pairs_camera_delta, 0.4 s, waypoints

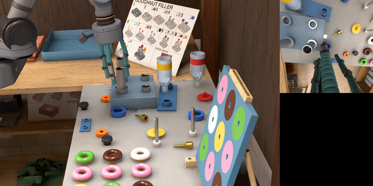R -84 -60 1654, 15 90 42, 78 16 -61, 67. Camera 764, -4 -91 -41

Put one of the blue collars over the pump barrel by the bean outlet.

position x=+2 y=+89 z=+21 rotation rx=-1.3 ry=-5.3 rz=+0.2
